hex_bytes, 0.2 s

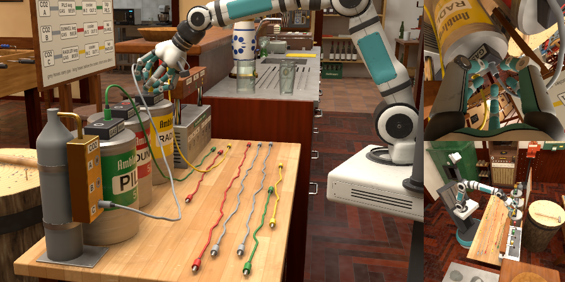R -189 231 1482, -63 76 17, -71 -65 26, 48, tips 0 -32 147, 29 -10 146, 19 28 147, -18 25 147, -29 -9 147. Base. Camera 547, 0 27 96, 100 0 0

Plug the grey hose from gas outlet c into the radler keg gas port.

8047FD6AB800800800A6D80081180280080080080C80D7FF800800800800800800800800800
